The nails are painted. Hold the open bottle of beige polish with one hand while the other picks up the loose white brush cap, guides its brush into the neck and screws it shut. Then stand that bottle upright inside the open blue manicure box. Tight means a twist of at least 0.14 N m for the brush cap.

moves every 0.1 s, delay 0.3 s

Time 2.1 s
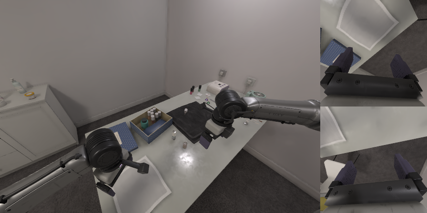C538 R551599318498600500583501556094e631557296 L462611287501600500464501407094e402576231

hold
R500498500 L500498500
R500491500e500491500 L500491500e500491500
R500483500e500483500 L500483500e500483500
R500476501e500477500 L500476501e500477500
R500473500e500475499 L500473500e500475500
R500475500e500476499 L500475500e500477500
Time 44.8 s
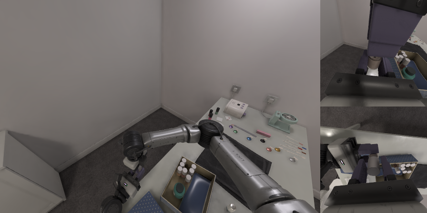C537 R474639312500600500528500596037e553599329 L476649315554500584584500446026e421652200

R500499500500468500500
R500499500500484500500
hold
hold
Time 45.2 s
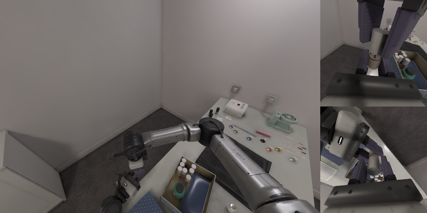C537 R474638312500600500466500594037e553597330 L476649315554500584584500446026e421652200

R500501500500501500497
hold
hold
hold
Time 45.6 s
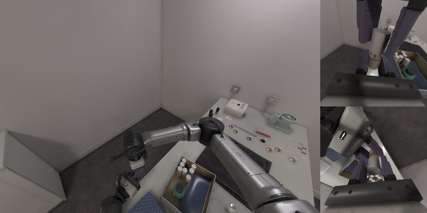C537 R474638312500600500462500593037e553597330 L476649315554500584584500446026e421652200

R500500500500500500497
hold
R500500500500500500497
hold
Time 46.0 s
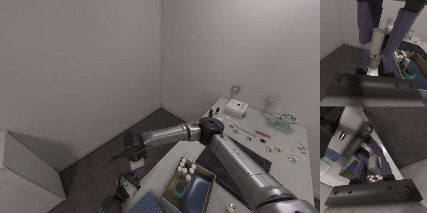C537 R474639312500600500463500593031e553597330 L476649315554500584584500446026e421652200

R500500500500500500497
hold
R500500500500500500497
hold
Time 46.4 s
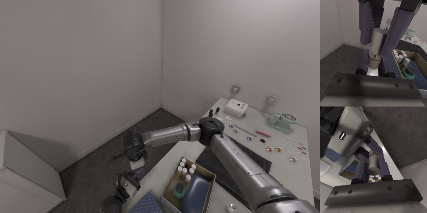C537 R474639312500600500463500593027e553597330 L476649315554500584584500446026e421652200

R500500500500508500500e500496501
R500500500500522500500
R500500500500536500500
R500500500500547500500
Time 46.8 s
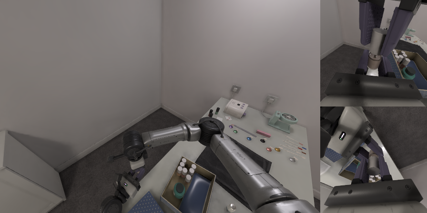C537 R474639312500600500466500594027e553596330 L476649315554500584584500446026e421652200

R500500500500552500500 L500500500
R500501500500553500500
R500501500500553500500
R500501500500553500500
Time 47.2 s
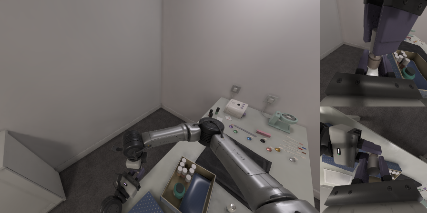C537 R474639312500600500528500596027e553598330 L476649315554500584584500446026e421652200

R500501500500554500500
R500501500500553500500
R500501500500553500500
R500501500500553499500
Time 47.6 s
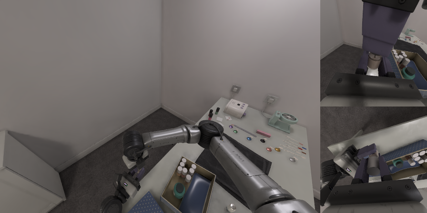C537 R474639312499600500587500549027e553601329 L476649315554500584584500446026e421652200

R500501500500550499500
R500501500500544500500
R500501500500531500500
R499501500499516500500
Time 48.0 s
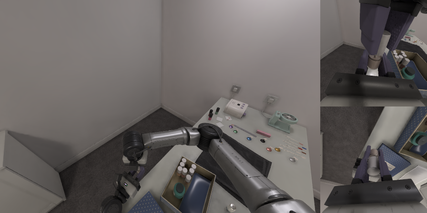C537 R474639312500600500597500477027e553605328 L476649315554500584584500446026e421652200

R499502500
hold
hold
R499501500500509500500
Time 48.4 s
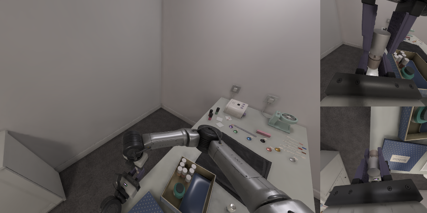C537 R474639312500600500587500450027e553606327 L476648315555500584584500445026e420652200

R499501500500518500500
R499502500500522500500
R499502500500521500500
R499502500500515501500
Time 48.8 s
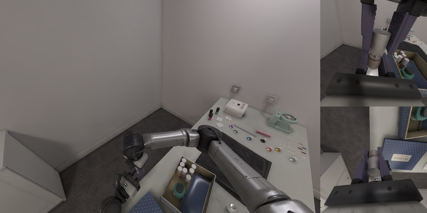C537 R474639312500600500581500441027e553607327 L476648315555500584584500445026e420652200

hold
hold
hold
L500500502501499501524
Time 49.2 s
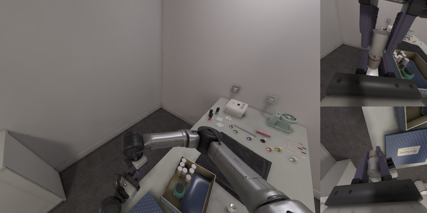C537 R474639312500600500567500426027e553608327 L476649315555500584584500445026e420652200

hold
hold
hold
hold
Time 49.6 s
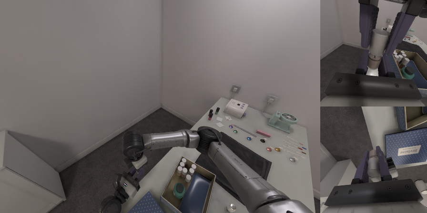C537 R474639312500600500567500426027e553608327 L476648315555500584584500445028e420652200

hold
L499501498
L498501495
L494500491
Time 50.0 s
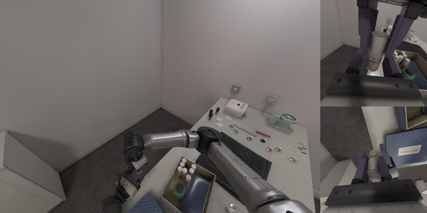C537 R474639312500600500567500426027e553608327 L476648315554500584584501446050e421652200

L490500485
L487500479
R501500499 L484499474
R505501497500499500500 L482498469
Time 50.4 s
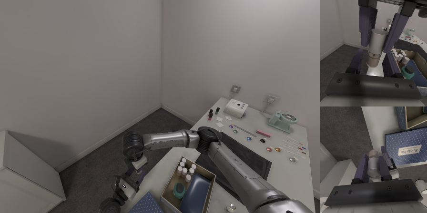C537 R474639312500600500567500426027e553608327 L473649311554500584584501446050e419652196

R511503495500498500500 L481497466
R521505491500496500500 L483496467
R530508486500494499500 L486495470
R538510483500493499500 L490496476
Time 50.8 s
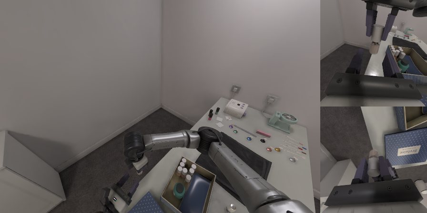C537 R476640311500600500568500427027e555609327 L466648299554500584584501446050e413652183

R542511481500493500500e538502499 L493497484
R544512480500492500500e540500498 L496498492
R544512481500492500500 L499499497
R541512481500493500500
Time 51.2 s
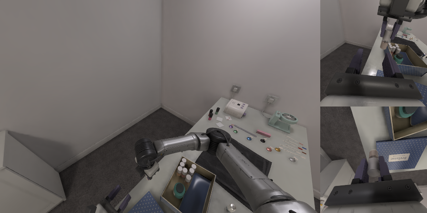C537 R491644304500600500574500433027e568610326 L461646288554500584584501446050e410650172

R538513482500493500500
R531514486499494499500
R522515490499496499500
R512513494500498500500
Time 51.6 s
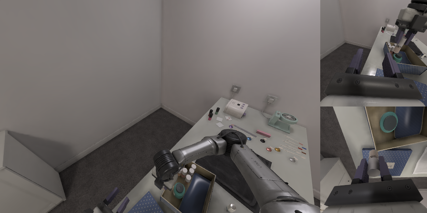C537 R508649296499600501581501442027e584611324 L461646287554500584584501446050e409650171

R505510498500499500500
R501506500
hold
hold
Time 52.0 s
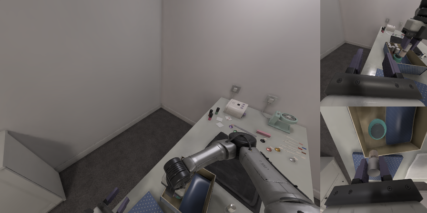C537 R514655293500600500584500445027e591612322 L461646288554500584584501446050e409650171

hold
R499501500
R499504500
R500509499
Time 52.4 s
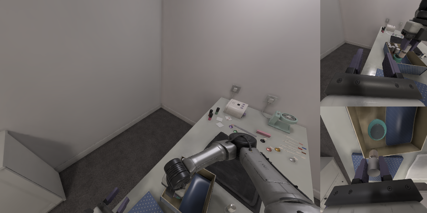C537 R515655293500600500584500445027e591613322 L461646288554500584584501446050e409650171

R500514499
R500520499
R500524499
R500527500
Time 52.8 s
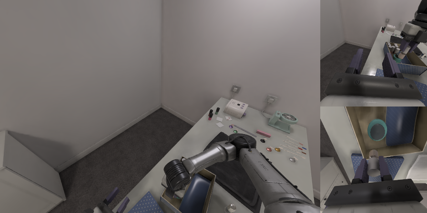C537 R514659293500600500584500445027e591615321 L461646288554500584584501446050e409650171

R500527500
R500526500e500507496
R500524500
R500519501
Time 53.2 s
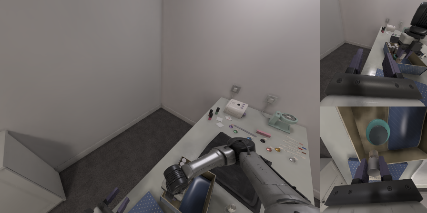C537 R514670293500600500584500445027e592619318 L461646288554500584584501446050e409650171

R500515500
R500510500
R500507500
hold
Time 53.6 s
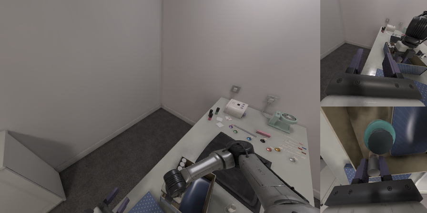C537 R514679293500600500584500445027e592622317 L461646288554500584584501446050e410650171

R500503500
hold
hold
R500503500500500500509
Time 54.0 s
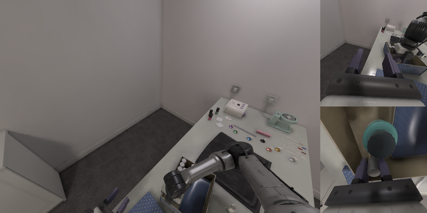C537 R514680293500600500584500445027e592623316 L461646288554500584584501446050e410650171

hold
hold
hold
hold
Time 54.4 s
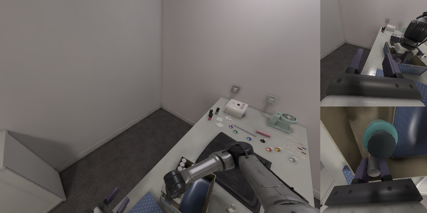C537 R514680293500600499584500445030e592623316 L461646288554500584584501446050e410650171

R500499500
R500497500
R500494500
R500489500
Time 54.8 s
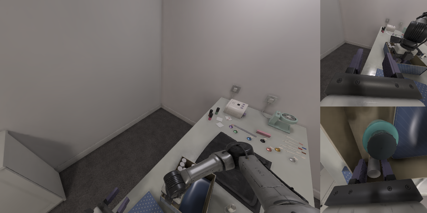C537 R514681293500600500584500445036e592623316 L461646288554500584584501446050e410650171

R500482500
R499474501501500500534
R497468503
R495464505e494484510
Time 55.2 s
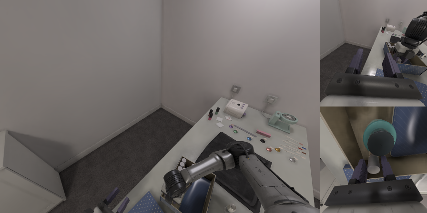C537 R514676293500600500584500445036e592621317 L461646288554500584584501446050e410650171

R493462508
R492462510
R492465509
R493472507
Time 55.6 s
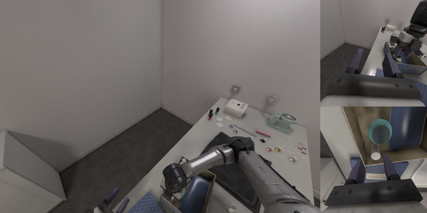C537 R512661295500600501584501445056e590615321 L461646288554500584584501446050e410650171

R494480505
R497489503
hold
R500500500
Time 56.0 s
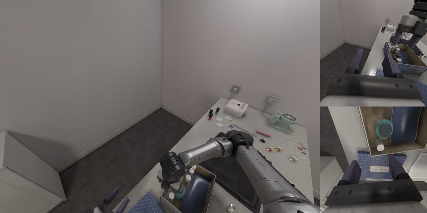C537 R509649298500600501584500445070e587611324 L461646288554500584584501446050e410650171

hold
hold
hold
hold
